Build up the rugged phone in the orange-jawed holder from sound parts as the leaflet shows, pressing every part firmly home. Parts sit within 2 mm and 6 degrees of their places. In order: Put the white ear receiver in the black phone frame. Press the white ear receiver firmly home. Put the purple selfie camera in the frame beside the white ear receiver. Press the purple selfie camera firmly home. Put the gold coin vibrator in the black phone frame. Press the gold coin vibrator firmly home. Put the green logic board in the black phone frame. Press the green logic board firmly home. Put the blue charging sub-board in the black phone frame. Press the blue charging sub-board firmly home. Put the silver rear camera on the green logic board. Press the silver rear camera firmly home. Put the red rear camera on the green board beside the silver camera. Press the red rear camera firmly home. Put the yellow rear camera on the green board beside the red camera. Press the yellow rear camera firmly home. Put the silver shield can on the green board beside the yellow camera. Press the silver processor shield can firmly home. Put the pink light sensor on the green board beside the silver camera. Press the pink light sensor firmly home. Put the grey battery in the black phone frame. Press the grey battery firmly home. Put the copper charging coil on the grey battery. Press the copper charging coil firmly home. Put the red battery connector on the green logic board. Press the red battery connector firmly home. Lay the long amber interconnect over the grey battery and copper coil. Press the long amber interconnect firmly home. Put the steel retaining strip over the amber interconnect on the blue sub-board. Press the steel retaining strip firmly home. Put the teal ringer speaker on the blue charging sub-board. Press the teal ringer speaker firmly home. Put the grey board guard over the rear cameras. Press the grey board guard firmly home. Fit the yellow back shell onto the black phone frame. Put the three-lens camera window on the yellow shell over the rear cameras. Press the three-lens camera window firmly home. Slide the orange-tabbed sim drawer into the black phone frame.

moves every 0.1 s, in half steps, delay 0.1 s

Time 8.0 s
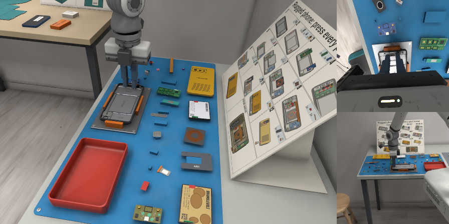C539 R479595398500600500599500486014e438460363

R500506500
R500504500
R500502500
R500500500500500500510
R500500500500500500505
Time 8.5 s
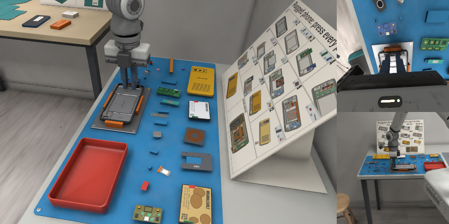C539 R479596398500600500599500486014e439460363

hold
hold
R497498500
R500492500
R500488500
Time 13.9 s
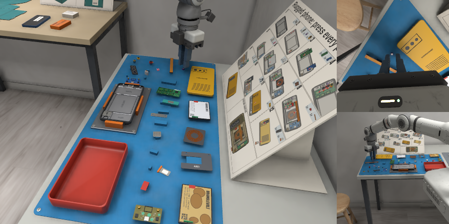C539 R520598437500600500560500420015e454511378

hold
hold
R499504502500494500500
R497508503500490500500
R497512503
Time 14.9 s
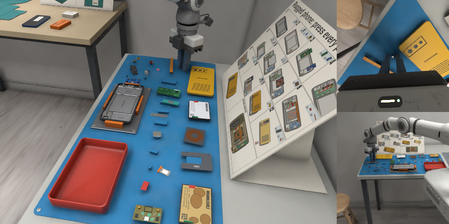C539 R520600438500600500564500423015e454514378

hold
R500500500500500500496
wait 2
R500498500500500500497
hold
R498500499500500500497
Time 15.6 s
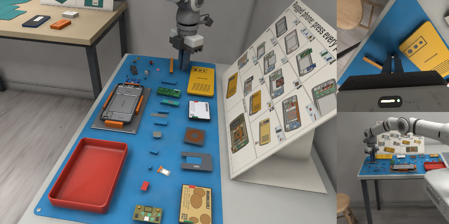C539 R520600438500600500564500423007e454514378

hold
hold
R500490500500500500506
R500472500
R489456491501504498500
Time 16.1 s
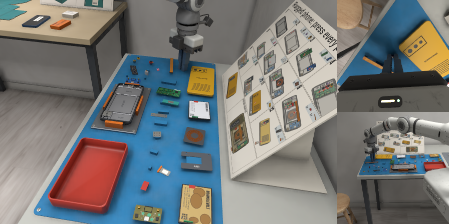C539 R520599438500600500564500423006e454512378

R473446473500512500500
R453452451500526500500
R435474432500540500500
R421492420499550502500
R413498411499558502500
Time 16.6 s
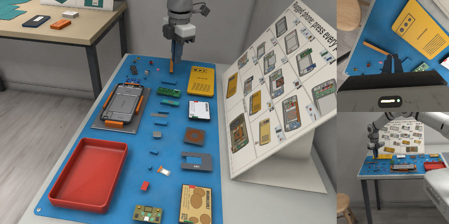C539 R506589424501600501540500408006e447480372

R412500409499560502500
R416500413499556502500
R424504423499550502500
R436508436499540502500
R453512451499528502500
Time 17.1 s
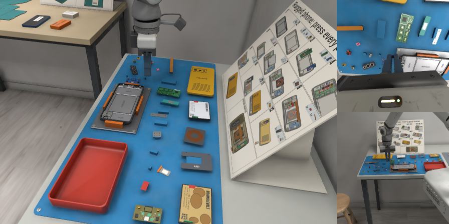C539 R486590403501600501493501400006e439461363

R476518473499514502500
R491522492
hold
R500504500500500500500
hold
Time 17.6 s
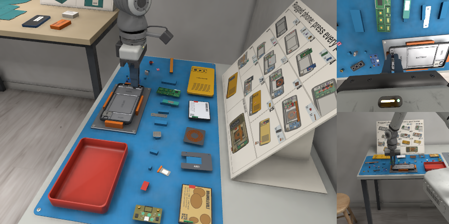C539 R483594400500600500486500401006e439461363

hold
R502502501
R500504503
R500504503
R500504500
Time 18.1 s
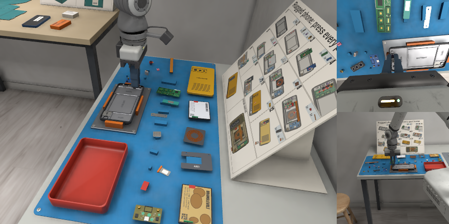C539 R483594400500600500486500401006e440461363

R500504500
hold
hold
R500500500500502500510
R500500500500502500506
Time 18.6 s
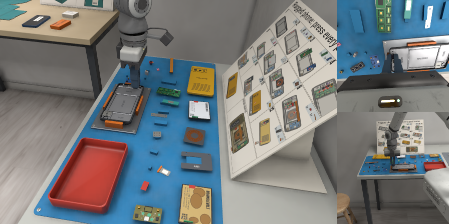C539 R483595400500600500486500401009e440462363

hold
hold
hold
R498496499
R498494499
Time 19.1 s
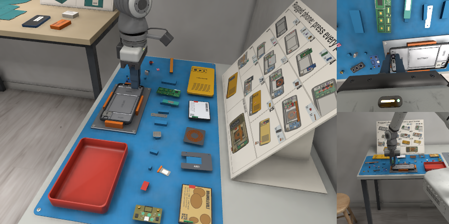C539 R483595400500600500485500401012e440462363

hold
hold
hold
R500498500500500500488
hold
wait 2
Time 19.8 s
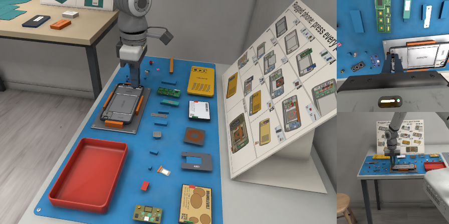C539 R483594400500600500485500401000e440461363

R498500499
R498500496
R497500495
R497500492
R497500495
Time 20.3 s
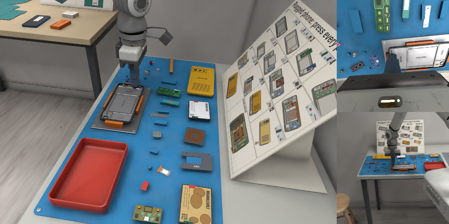C539 R482594399500600500486500401000e440461363

R498502496
R498506499
R500506500
R500506500
R500508500
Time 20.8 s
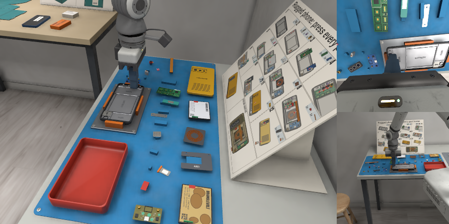C539 R482595398500600500485500401000e440461363

hold
hold
hold
R500502500
R500496500
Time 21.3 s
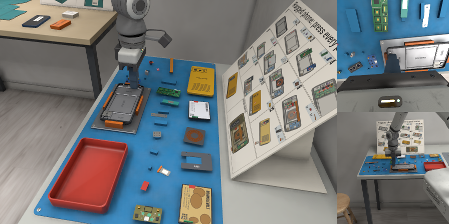C539 R482595398500600500485500401000e440461363

R499484502
R498474509500498500518
R494476537
R493486568500500500500
R491494596
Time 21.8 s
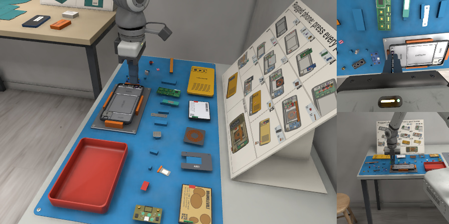C539 R481591404500600500486500401012e437461365

R489496607
R488498614
R489500613
R490502606
R490504593
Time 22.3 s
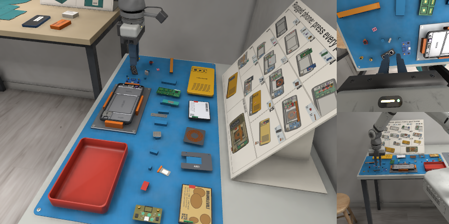C539 R478590432500600500486500401018e434472379

R491514571
R495524549501500498500
R497528524
R499524507
R500514500
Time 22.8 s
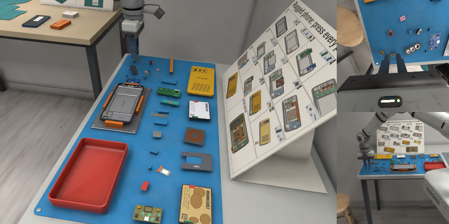C539 R477595446500600500486500401018e433481386

hold
hold
hold
R498502499
R497506497
R497508497
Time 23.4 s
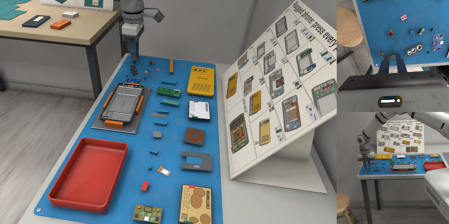C539 R477597446500600500486500401018e433482386

R498508499
R500506500
R500504500
hold
hold
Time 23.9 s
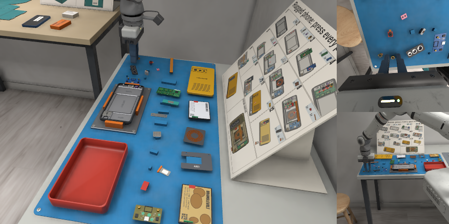C539 R477599446500600500486500401018e433483386

hold
R500500500500500500497
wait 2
R500498500500500500497
hold
R500498500500500500497
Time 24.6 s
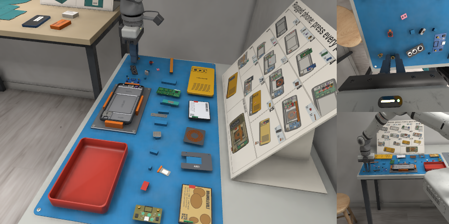C539 R477599446500600500486500401010e433483386

hold
R500500500500500500497
hold
hold
R500490500
R500474500
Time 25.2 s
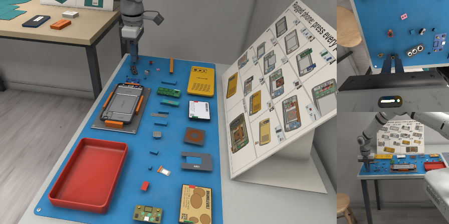C539 R477599446500600500486500401009e433482386

R496460483
R493456454
R492462421
R490478393
R486492376
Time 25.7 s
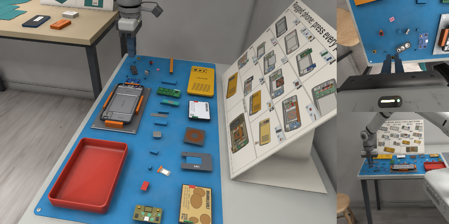C539 R475589434501600501486501401009e432467377

R485498372499500502500
R486500373
R486500373
R486500373
R486498373
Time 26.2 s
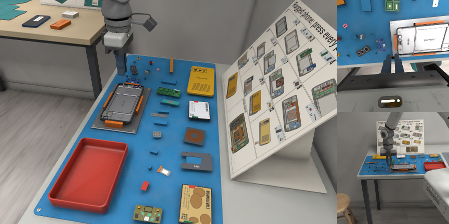C539 R472589400500600500486501401009e433453361

R486500376
R487502382
R489504397
R490508417
R493516444
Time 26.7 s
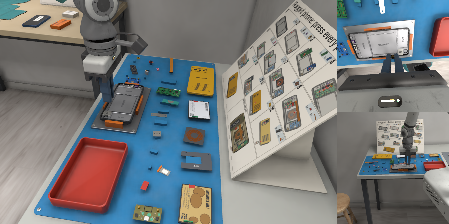C539 R468590370500600500486500401009e435447347

R498522475
R500520494
R500510500500500500500
hold
hold
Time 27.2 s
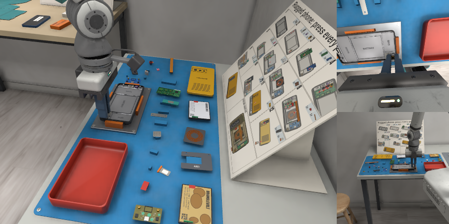C539 R468594365500600500486500401009e437449346

hold
R502502501
R504504501
R503506500
hold
R500502500
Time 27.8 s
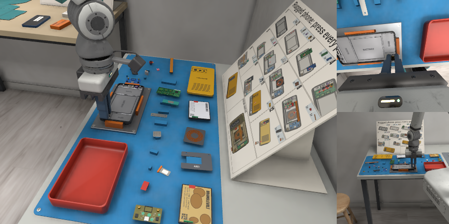C539 R468595365500600500486500401009e438449347

R500502500
hold
R500500500500500500505
hold
hold
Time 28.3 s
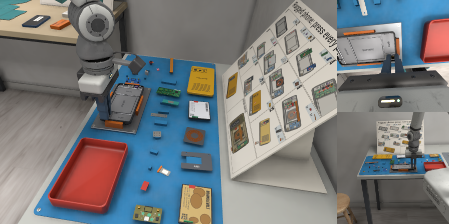C539 R468595365500600500486500401009e438450347

hold
hold
R500496500
R500494500
hold
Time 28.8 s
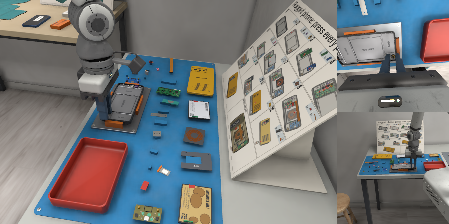C539 R468594365500600500486500401014e438449347

hold
hold
R500500500500500500486
hold
hold
hold
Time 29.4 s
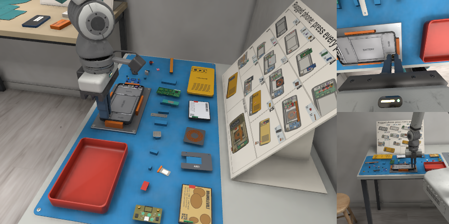C539 R468594365500600500486500401000e438449347

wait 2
R499500502
R500500503
R500502506
R502502507
R502502507
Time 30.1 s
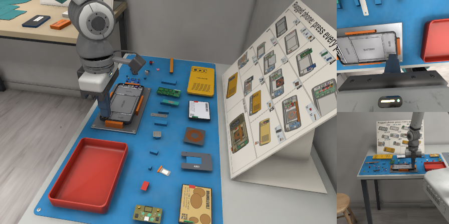C539 R468595366500600500486500401000e438450347

R500504503
R500506500
hold
R499502502
R497502503
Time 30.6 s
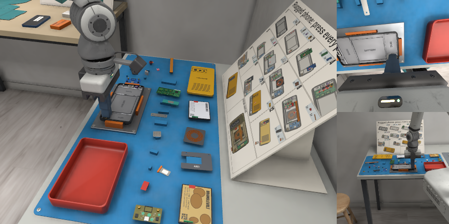C539 R469595366500600500486500401000e439450348

hold
R500502500
R503502497
R504502495
hold
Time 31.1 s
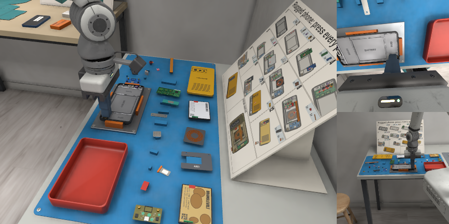C539 R469596366500600500486500401000e439450348

R500506500
R499508502
hold
hold
R497502500
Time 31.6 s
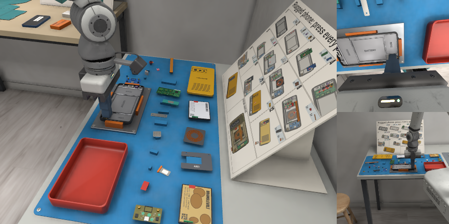C539 R469596366500600500486500401000e439451348

R499496502
R500484503
R508472507500500500540
R529474525500502500540
R554482547500504500540
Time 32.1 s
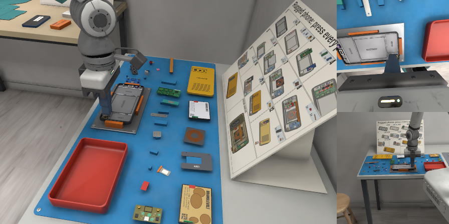C539 R470592367500600500486500401000e437449347

R575494566500506500540
R587498574500508500500
R590500576500508500500
R590500576500508500500
R584500574500508500500
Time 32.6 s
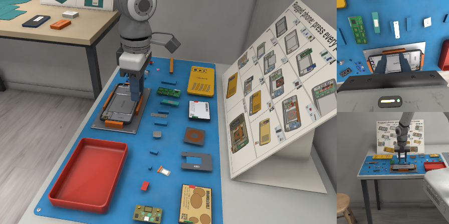C539 R493590387500600500479500402041e444460355

R575504566501506498500
R559516551501504498500
R539526534
R520530517
R506526505
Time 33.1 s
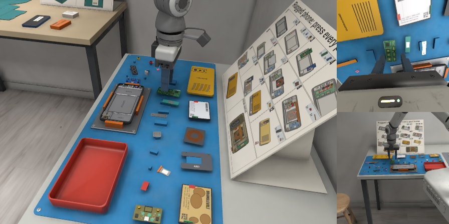C539 R507594399499600500476500403041e451473361

R501514498
hold
hold
hold
R499502502500502500500
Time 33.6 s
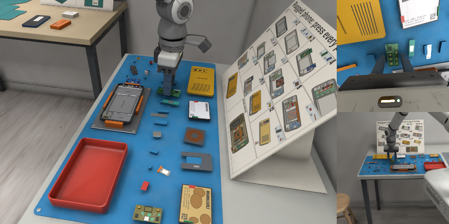C539 R507597399500600500476500403041e452474361

R499506502
R499508502
R500508500
R500506500
R500504500
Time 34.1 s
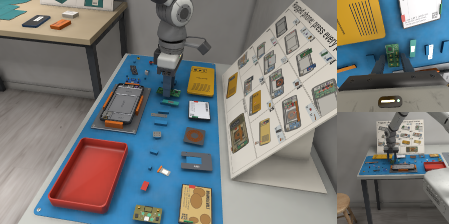C539 R507599400500600500475500403041e452475362

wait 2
R498500499
hold
R500500500500500500496
hold
R500500500500500500496
hold
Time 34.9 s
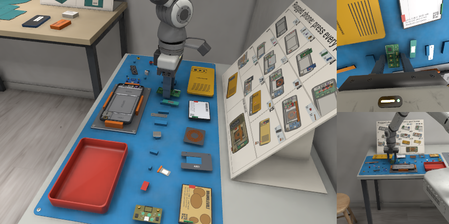C539 R507599400500600500475500403038e452475362

R498498499500500500496
hold
R500500500500500500496
hold
R500498500500500500496
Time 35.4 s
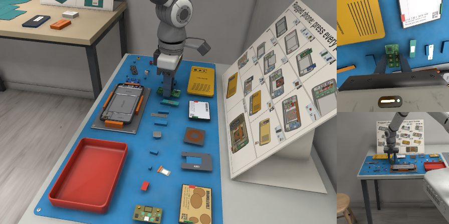C539 R507599399500600500475500403033e452475362

R500482500500500500505
R494466500
R466460494500496500500
R434464487500492500500
R408478483500490500500
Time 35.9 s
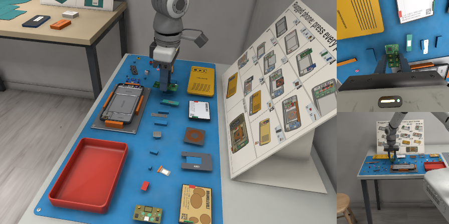C539 R500592398500600500478500403032e447467360

R395492483500490500500
R405502484499490502500
R426504488499492502500
R454512492
R480518496500498500500
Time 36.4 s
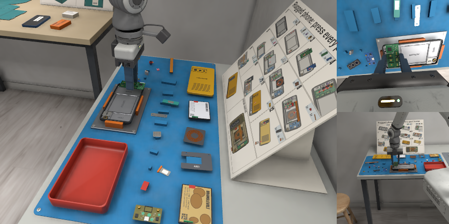C539 R479592395500600500485500401032e438457361

R494514498
hold
hold
R498502499502498501500
R498504499
